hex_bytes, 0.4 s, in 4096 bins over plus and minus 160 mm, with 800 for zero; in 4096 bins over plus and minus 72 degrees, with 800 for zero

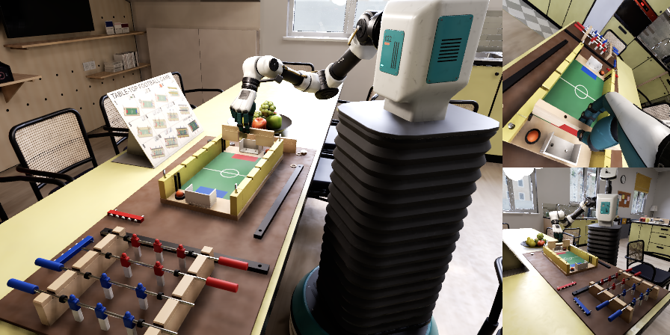R -14 402 1124, 2 100 6, -44 6 -90, 8, tips 15 33 125, 23 54 125, 7 56 125, -10 43 56, -22 42 51. Base. Camera 1286, 0 45 90, 100 0 0

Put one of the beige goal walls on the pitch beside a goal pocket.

80180A8E0800800800FFF800800800800800800800800800800800800800800800800800800
